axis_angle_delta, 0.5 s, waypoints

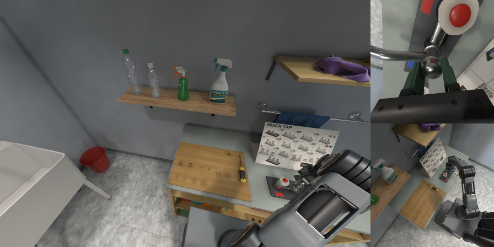R 431 -385 118, 0 0 -100, 84 54 0, 33. Base. Camera 21 184 808, 72 16 -68, 21 -98 0

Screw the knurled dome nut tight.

position: 0.0 0.0 0.0; rotation: 0.00 0.00 -1.00 49.9; gripper: 2.3
base: 0.0 0.0 0.0
